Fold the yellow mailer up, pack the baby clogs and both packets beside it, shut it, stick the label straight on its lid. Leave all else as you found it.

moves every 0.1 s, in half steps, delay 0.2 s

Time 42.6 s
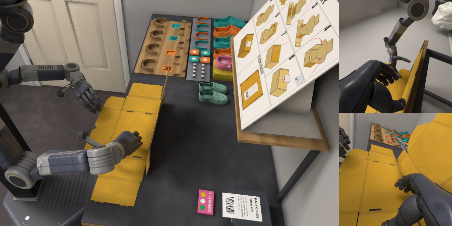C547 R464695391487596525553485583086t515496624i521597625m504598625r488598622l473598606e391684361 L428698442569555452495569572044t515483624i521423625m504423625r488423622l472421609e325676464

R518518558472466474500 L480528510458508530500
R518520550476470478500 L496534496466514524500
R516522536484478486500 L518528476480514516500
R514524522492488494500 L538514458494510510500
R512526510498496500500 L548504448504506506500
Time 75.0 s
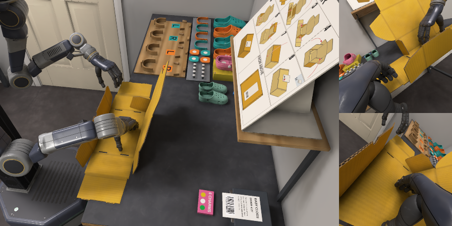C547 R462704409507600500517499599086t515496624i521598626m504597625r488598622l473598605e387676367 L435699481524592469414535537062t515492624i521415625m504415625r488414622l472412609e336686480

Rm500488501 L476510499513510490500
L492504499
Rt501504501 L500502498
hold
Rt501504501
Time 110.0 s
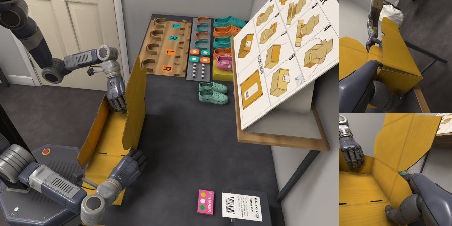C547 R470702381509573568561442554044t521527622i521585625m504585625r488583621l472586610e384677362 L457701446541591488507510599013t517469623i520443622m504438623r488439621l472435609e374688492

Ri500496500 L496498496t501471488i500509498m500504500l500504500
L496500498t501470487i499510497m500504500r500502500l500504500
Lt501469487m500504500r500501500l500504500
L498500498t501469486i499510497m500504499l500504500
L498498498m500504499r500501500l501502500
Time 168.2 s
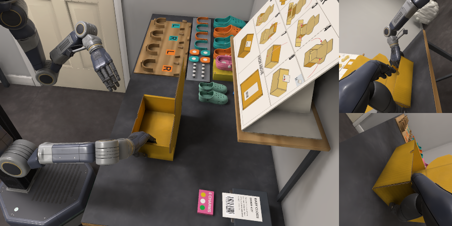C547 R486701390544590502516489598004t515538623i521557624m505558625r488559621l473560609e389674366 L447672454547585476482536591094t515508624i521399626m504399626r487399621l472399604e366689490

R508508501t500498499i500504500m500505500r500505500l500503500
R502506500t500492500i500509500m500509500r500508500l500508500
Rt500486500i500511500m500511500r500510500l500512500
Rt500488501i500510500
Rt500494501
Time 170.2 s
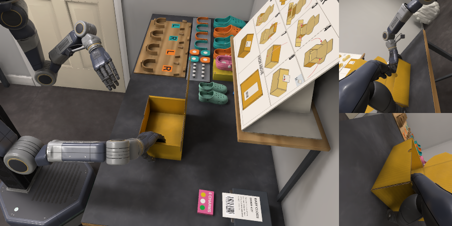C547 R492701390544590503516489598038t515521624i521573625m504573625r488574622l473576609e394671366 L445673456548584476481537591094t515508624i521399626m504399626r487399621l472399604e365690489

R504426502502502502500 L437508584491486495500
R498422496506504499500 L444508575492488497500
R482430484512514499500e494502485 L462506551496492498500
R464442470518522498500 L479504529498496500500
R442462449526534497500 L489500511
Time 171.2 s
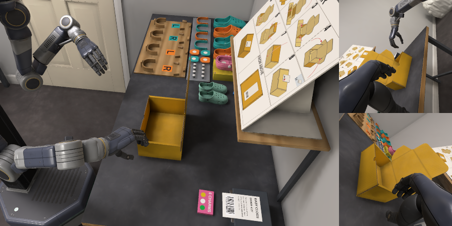C547 R475675374549586510552462576039t515520624i521574625m504574625r488575622l473576609e380680365 L430674478554581476471544585094t515508624i521399626m504399626r487399621l472399604e349689479

R417498425532548496500
R423498431530546496500
R442500449522534499500
R464500468514522500500
R484500484
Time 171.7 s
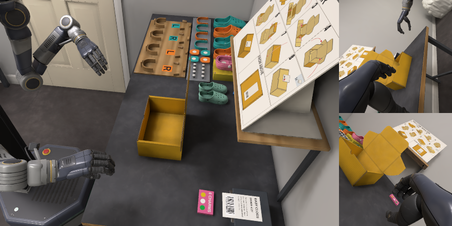C547 R453674354557581511575443533040t515520624i521574625m504574625r488575622l473576609e356689375 L430674478554581476471544585094t515508624i521399626m504399626r487399621l472399604e349689479

R493500495502504500500
R498500500
hold
hold
hold
hold
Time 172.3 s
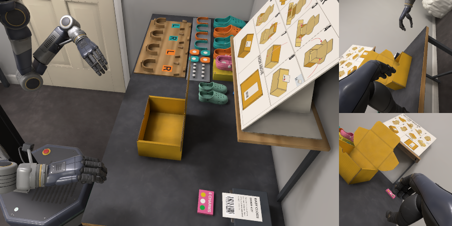C547 R450674351558581510577441524040t515520624i521574625m504574625r488575622l473576609e352690378 L430674478554581476471544585094t515508624i521399626m504399626r487399621l472399604e349689479

R496498502
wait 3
B502500500
B509501500
B520503500
R504502500 L504502502 B531505500
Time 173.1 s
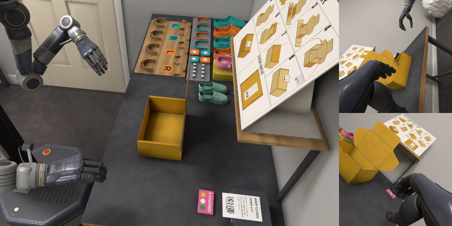C547 R450674352558581510577441525040t515520624i521574625m504574625r488575622l473576609e352690378 L430674478554581476471544585094t515508624i521399626m504399626r487399621l472399604e350689479

B540506499
B547507499
B553508499
B557509499
B559510499
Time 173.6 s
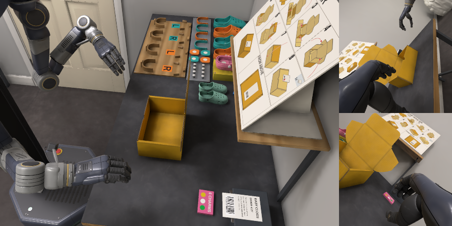C547 R471674352558581510577441524040t515520624i521574625m504574625r488575622l473576609e370690378 L451674478554581476471544585094t515508624i521399626m504399626r487399621l472399604e368689480

B560510499
B559509499
B556508499
B551508500
B544507500
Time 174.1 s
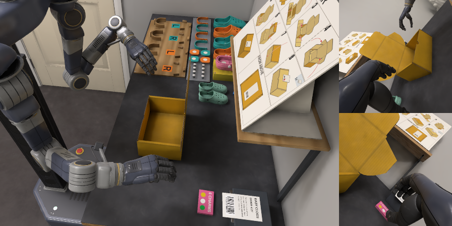C547 R503675352558581510577441524040t515520624i521574625m504574625r488575622l473576609e402690379 L484675479553581476472544585094t515508624i521399626m504399626r487399621l472399604e400689481

B537506499
B528504499
B518503500
hold
hold
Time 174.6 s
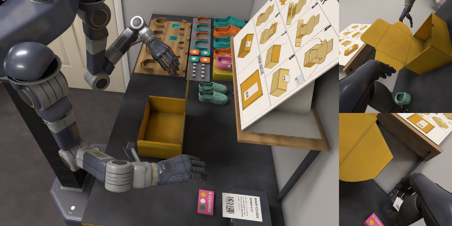C547 R524675353558581510577441524040t515520624i521574625m504574625r488575622l473576609e425690380 L505675479553581475472544585094t515508624i521399626m504399626r487399621l472399604e423689481

hold
hold
hold
hold
hold
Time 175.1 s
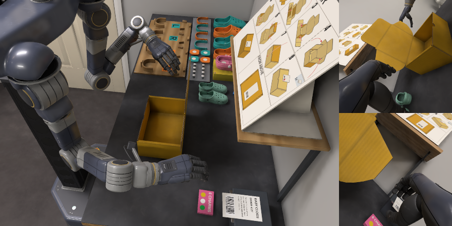C547 R524674353558581510577441524040t515520624i521574625m504574625r488575622l473576609e426690380 L505674479554581476472544585094t515508624i521399626m504399626r487399621l472399604e425689481

hold
hold
R498498500
R500500500t500496500i500504500m500503500r500503500l500504500
R506508499498492502500t500488500i500512500m500512500r500511500l500512500
R514520496497482504500t501480500i500519500m500518500r500516500l500516499
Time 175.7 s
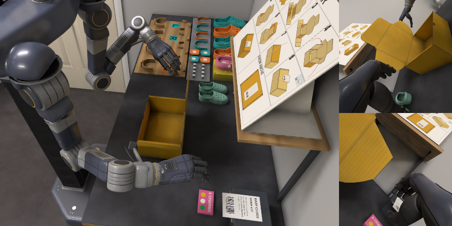C547 R525674353558581510577441524040t515520624i521574625m504574625r488575622l473576609e426690380 L505674479553581476472544585094t515508624i521399626m504399626r487399621l472399604e425689481

R525534491493470509500t501479500i500524500m500524500r500521500l500517495
R531544488488456514500t501483499i500516500m500519500r500517499l500512495
R529542486482450516500t500489499r500511499l499510495
R523536487478448517500t500494499i500503500r500507499l499506497
R517530488476446519500l499505498
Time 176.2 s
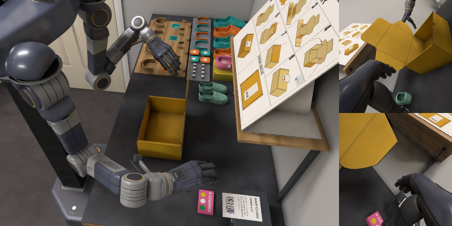C547 R530682352549585517573448544090t515496624i521601625m504600626r487598622l473596607e436687372 L505674479553581476472544585094t515508624i521399626m504399626r487399621l472399604e425689481

R515526488476448519500r500502500
R512522486474450521500
R511520489475450523500
R509520491477452523500
R507518493481454523500
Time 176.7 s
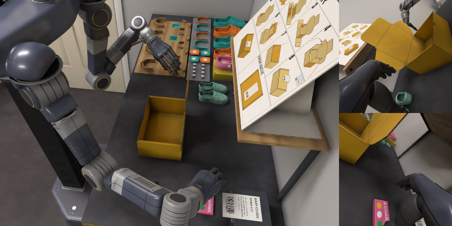C547 R534691348524596516548474584096t515490624i521604625m504604625r487605621l472603603e454676355 L505674479553581476472544585094t515508624i521399626m504399626r487399621l472399604e425689481

R505512495484466518500
R504506498490478513500
R500502500495490507500
hold
hold
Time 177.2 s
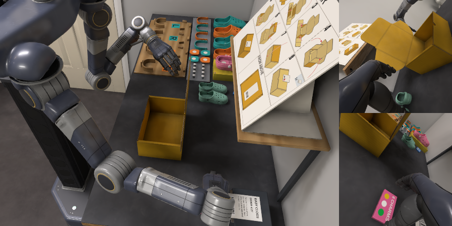C547 R535696345501600504517496598096t515490623i521604625m504604625r487605621l472603603e467661348 L506675479553581476472544585094t515508624i521399626m504399626r487399621l472399604e425689481

hold
R498508500
R498518500
R498530500
R498534500t500507501i500494501m500496500r500495500l500499501
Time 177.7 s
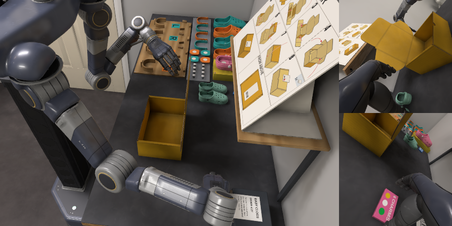C547 R535697345501600504516496599096t515490623i521604625m504604625r487605621l472603603e468661348 L505674479553581476472544585094t515508624i521399626m504399626r487399621l472399604e425689481

R498528500t500508501i500493501m500495500r500494500l500498501
R498516500m500495500r500494500
R498506500t500505500i500497500m500495500r500494500l500496502
Rt500504500i500497500m500495500r500494500l500495502
Rt500504500m500495500r500494500l500495502
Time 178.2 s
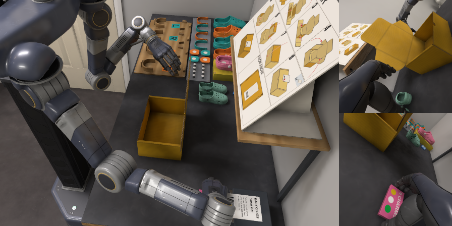C547 R535704345501600504516496599086t515497625i521597626m504599625r487599621l473599605e467662348 L505674479553581476472544585094t515508624i521399626m504399626r487399621l472399604e425689481

Rt500505500i500497500m500495500r500494500l500495502
Rt500505500i500497499m500495500r500494500l499494501
Rt500501500m500499500r500494500
Rt500504500i500501500r500499500l499502499
Rt500509501i500499501m500499500r500499500
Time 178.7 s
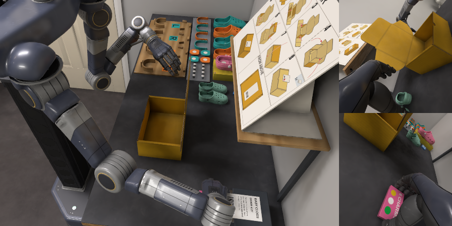C547 R535704345501600504516496599077t516500624i521592625m504593625r487590621l473586610e467662348 L505674479553581476472544585094t515508624i521399626m504399626r487399621l472399604e425689481

Rt500514501i500496501m500497500
hold
Rt499513500i500495500m500495500r500498500
Rt499512500
Rr500497500
Ri500495501
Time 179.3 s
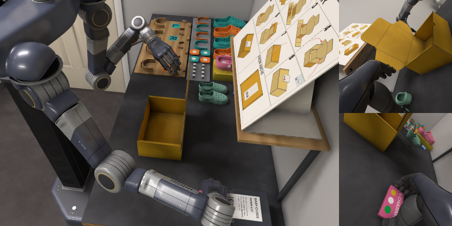C547 R535704345501600504516496599076t516503625i521593626m504593625r487590621l473587610e467662348 L505674479553581476472544585094t515508624i521399626m504399626r487399621l472399604e425689481

hold
R498494500
R494484501500502500500
R482470500498508498500
R466458500497514494500
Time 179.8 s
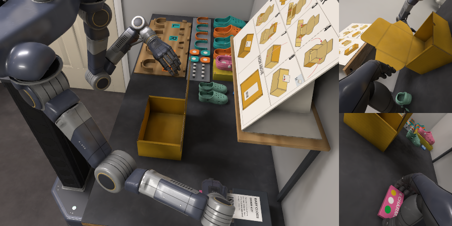C547 R535704345501600504516496599075t516503624i521593626m504593625r487589621l473587610e467662348 L505674479553581476472544585094t515508624i521399626m504399626r487399621l472399604e425689481

R444448501497522492500
R428442501495528491500
R418434502495532491500e430546507
R414428505497532492500e426532491
R417426512501530492500e432522484
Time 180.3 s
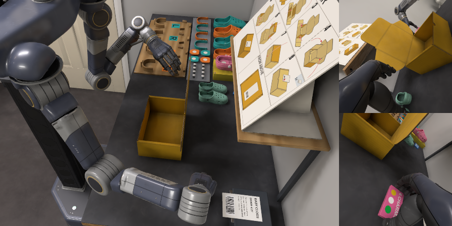C547 R524692344507600500532498595075t515503624i521593626m504593625r487587621l473587610e456672351 L505674479553581476472544585094t515508624i521399626m504399626r487399621l472399604e425689481

R420424520501528494500e441514483
R426424534503530496500e449506482
R429426545506532497500e453500480
R439436560506532499500e459498479
R449448575506534501500e465496480
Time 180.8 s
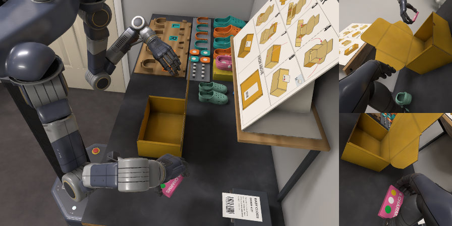C547 R503672348514599496558495581075t515503624i521593626m504593625r487587621l473587610e438678348 L505674479553581476472544585094t515508624i521399626m504399626r487399621l472399604e425689481

R465468591508538503500e472498487
R481488601509540505500e491504505
R497512605509540505500e508516531
R509528604509540505500e514524549
R514540599507540505500
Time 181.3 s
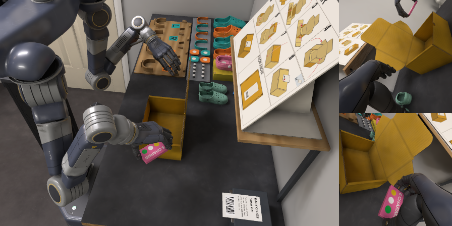C547 R491661370512599497582492557075t515503624i521593626m504593625r487587621l473587610e430679345 L505674479553581476472544585094t515508624i521399626m504399626r487399621l472399604e425689481

R518550594505540505500
R521560588505544505500
R522568582504546503500
R519574570502544502500
R515576555500542502500
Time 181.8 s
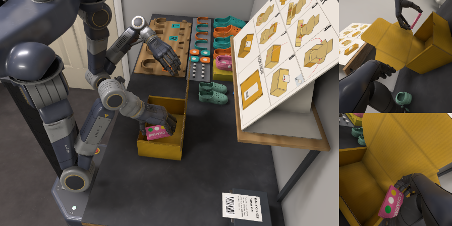C547 R495673396506600500598495521075t515503624i521593626m504593625r487587621l473588610e432685361 L506674479553581476472544585094t515508624i521399626m504399626r487399621l472399604e425689481

R510574531500532502500
R505570511500520500500
R502560498500512500500
R499552492t500510500l500502499
R497542490t500504500i500498500m500498500l500501500
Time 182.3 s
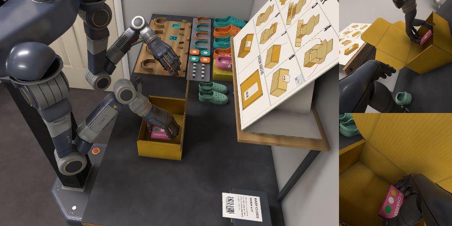C547 R499693409503600500599497489075t515503624i521593626m504593625r487587621l473588610e417690380 L506675479553581476472544585094t515508624i521399626m504399626r487399621l472399604e425689481

R497528492t500499500i500501500m500501500r500501500l500501500
R499512496t500498500i500502500m500502500r500502500l499502499
R500504498t500498500i500503500m500503500r500504500l500503499
Rt500497500i500504500m500504500r500506500l500505498
Rt500492500i500506500m500506500r500512500l500508497
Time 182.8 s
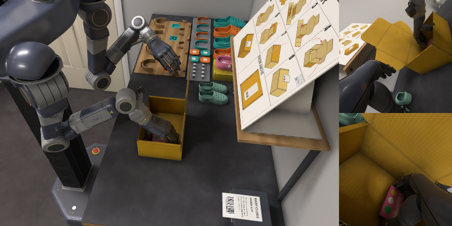C547 R499703408503600499599497487079t515501624i521595626m504594625r488587621l473588610e403687396 L505674480553581475472544585094t515508624i521399626m504399626r487399621l472399604e425689481

Ri500504500r500512500l499508497
Rr500509500l499507497
Rl499507497
Rt500499500r500501501l499505497
hold
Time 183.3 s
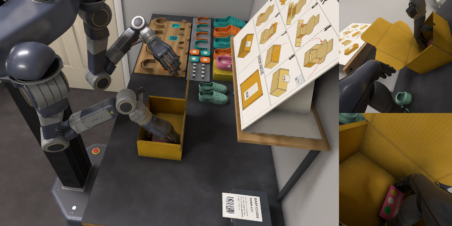C547 R499703408503600499599497487093t515493624i521601626m503601625r488601621l473596607e403687397 L506675479553581475472544585094t515508624i521399626m504399626r487399621l472399604e425689481

Rr500499500
Rr500499500
hold
hold
R498498498
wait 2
R498490498i500501500m501501500r500501500l499504498 L516500500502494502500t500497501i500499500m500501500r500502500l500501501
R498474498t500504500i500497500m501496500r500496500l499495502 L538504501503488508500t500489501i500507500m500509500r500511500l500508504
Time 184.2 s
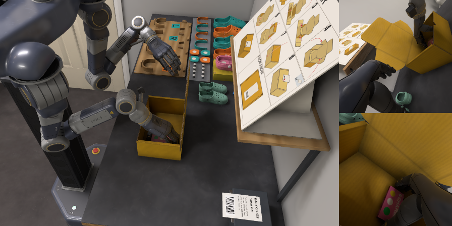C547 R499703407503600499599497487094t515492624i521601626m503601625r488602622l473597606e403687396 L506675479553581475472544585094t515508624i521399626m504399626r487399621l472399604e425689481

R498450500501496496500t500512500i500489500m500488500r500488500l500488504e533510472 L571508501504478516500t500488500i500509500m500511500r500513500l500509504
R498428500503494492500t500512500i500489500l500488503 L597510502505468522500t500491499i500509499m500511499r500505500l501508503
R493406495504488487500t500511500i500491500m500488500r500489500l500489500 L613510504504460528500t500499499i500508499m500505499r500504500
R486392486504482483500t500511500i500490500m500488500r500488500 L622508505502456532500t500498500i500503500m500503500l500502501
R478390472501474480500t500512500i500490500m500488500r500488500l499496498 L623506503500458534500t500496500
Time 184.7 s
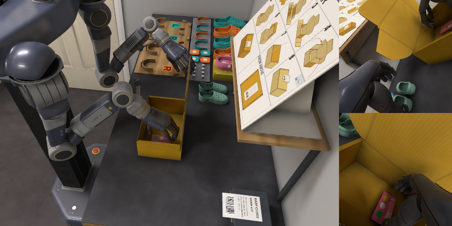C547 R499690408508600501599492490072t515504625i521590626m504590625r488591622l474583611e410689389 L523677481545588488450536579070t515495624i521409625m504411625r487410621l473409609e434690488

R473396461501470478500t500510500i500491500m500493500r500489500e552486429 L623504503498460532500t500491500i500501500m500502500
R478428467500476484500t500503500i500496500m500495500r500495500l499499500e526490454 L624508505498464529500t500498500m500501500
R488470483t500503500i500494500m500496500r500497500l500499500 L613512504499470524500t500502500
Rt500500499i500498500m500499500 L569508503500482514500
Rt500506499i500495499m500498499 L522502501
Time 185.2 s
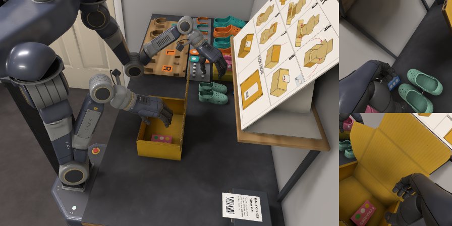C547 R495666400523597505597476511046t515516625i521578626m504576626r488576622l472578609e427688367 L556680482518598499418516554062t515490624i521413625m504413625r487412621l472410609e464683498

Rt500501500i500498500m500499500 L500498500500498500500
Rt500505500i500496500m500498500
Rt500499500i500501500m500500501
Rm500501500
Rm500501500
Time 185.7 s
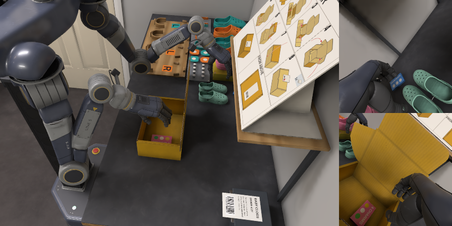C547 R494666400523597505597477511038t515521624i521573626m504574625r488575622l473577609e427688366 L562681482514599500414512550065t515493624i521413625m504413625r487412621l472410609e472678499

R497502494498496502500 L508502499
R498506484499488506500 L524504499498500500500
R497514464499476510500 L554508497495500505500
R497520444498466514500 L586518495493496509500
R488522423499466508500 L600532495495490511500
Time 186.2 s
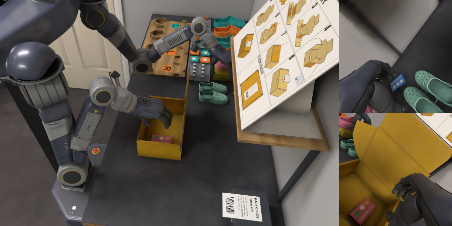C547 R494667398519598506596480517041t515519624i521575625m504575626r488575622l473577609e427687365 L566682482513599499414512550065t515493624i521413625m504413625r487412621l472410609e474678499

R476522404499474494500 L595548498500486512500
R464520394502484482500 L571550501501488508500
R459518386500492472500 L540542501502492502500
R457518382500496468500 L518530502504494498500
R457518386502496469500
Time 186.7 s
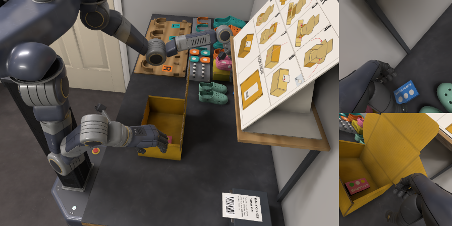C547 R489673373522597510589476539041t515519624i521575625m504575626r488575622l473577609e417690376 L588693482503600497409504542065t515493624i521413625m504413625r487412621l472410609e490664498

R466516404501498476500
R475512431500500484500 L498498498
R485506462499500490500e505500489 L498500500500500500500
Re505500495
hold
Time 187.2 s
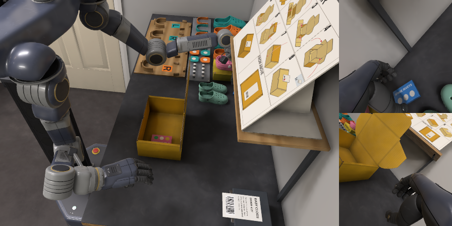C547 R482677349543589512581456539041t515519624i521575625m504575626r488575622l473577609e418690384 L590696481504600499409504540065t515493624i521413625m504413625r487412621l472410609e490664497

R498500500
L498496500
hold
hold
L498496500
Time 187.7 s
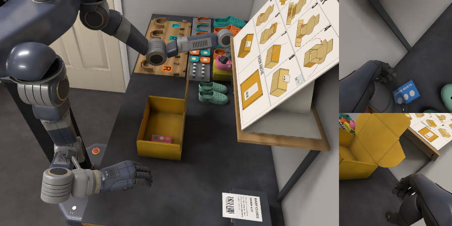C547 R481677348544589512580455540041t515519624i521575625m504575626r488575622l473577609e418690383 L590696482503600498409504540065t515493624i521413625m504413625r487412621l472410609e490664497

hold
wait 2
L498508500
L496518501
L496528501
L498532500500498500500t500496500i500504500m500504500r500504500l500503500
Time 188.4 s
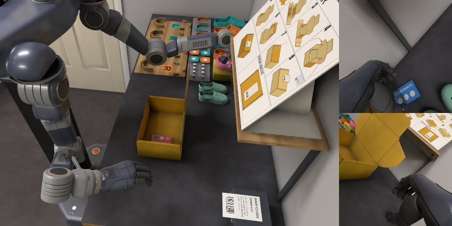C547 R481677348544589511580455540041t515519624i521575625m504575626r488575622l473577609e418690383 L590696482504600499409504540065t515493624i521413625m504413625r487412621l472410609e490664497

L498528498t500495500i500505500m500505500r500505500l500504500
L496516499i500505500m500505500r500505500l500504500
L498506500t500495500i500505500m500505500r500505500l500504500
Li500505500m500505500r500505500l500505500
L498498500t500496500i500505500m500505500r500505500l500504500
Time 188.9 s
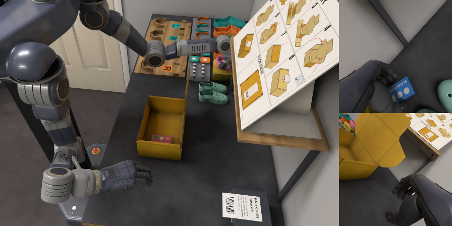C547 R481677348544589511580455540041t515519624i521575625m504575626r488575622l473577609e418690383 L590703481503600499408503539056t515489624i521418625m504418625r487417621l473415609e489665496

Lt500496500i500505500m500505500r500505500l500504500
Lt500496500i500505500m500505500r500505500l500504500
Lt499496500i501505500m500505500r500505500l500504500
Lt499501500i501505500m500501500r500505500l500504500
Lt500497500i500501500r500505500l500506500
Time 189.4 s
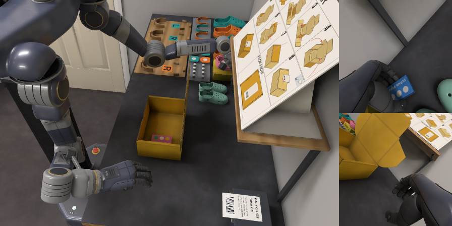C547 R481677348544589512580455540041t515519624i521575625m504575626r488575622l473577609e418690383 L590704482503600499408504540043t516484624i520425625m504425625r487425622l473422609e489666496

Lt501491499i500502499m500501499
Lt501486498i499503499m500503499r500501500
Li500504499r500501500
Lt500488498i500507499m500504499r500502499l500502500
hold
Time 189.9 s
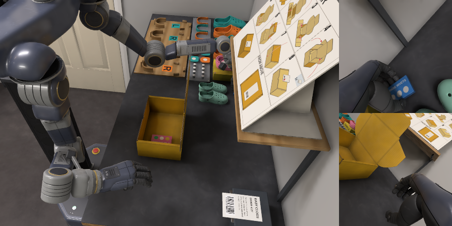C547 R481677348544589512580455540041t515519624i521575625m504575626r488575622l473577609e418690383 L590704482503600499408504540041t516483624i521427625m504427625r487429622l473429609e489666496

hold
Lr500501500
hold
L498500500
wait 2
L498492500
L498482500498502498500
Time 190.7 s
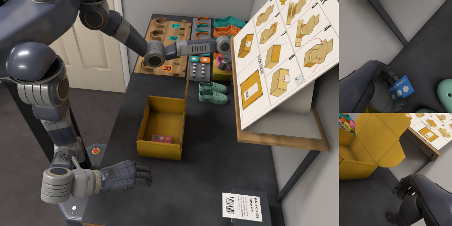C547 R481677348544589512580455540041t515519624i521575625m504575626r488575622l473577609e418690383 L590704481503600499408504540040t516482624i521427625m504427625r487429621l473430609e489666496

L496460499493506495500
L490440497487510494500
L477424493480516488500
L464412488478522485500
L448412484478524485500
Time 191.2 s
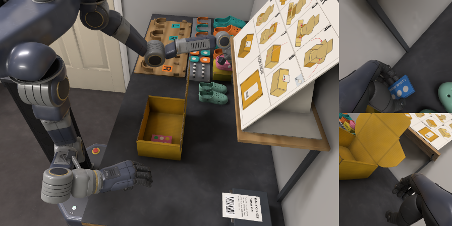C547 R481677348544589512580455540041t515519624i521575625m504575626r488575622l473577609e418690383 L589696481506600493410508543040t516482624i521427625m504427625r487429621l473430609e489666497

L433414482480524486500
L423420479486522488500
L417424480491522489500
L413430481493520491500
L409434481495520493500
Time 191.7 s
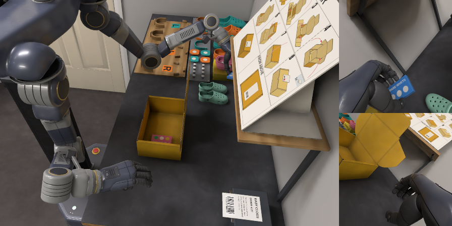C547 R481677348544589512580455540041t515519624i521575625m504575626r488575622l473577609e418690383 L575673476517595474423529557040t516482624i521427625m504427625r487429621l473430609e483671499

L405438482497520494500
L403440484499520494500
L402444486503520496500t499488498i499507499
L400448486506520497500
L395454485508522497500e497496525
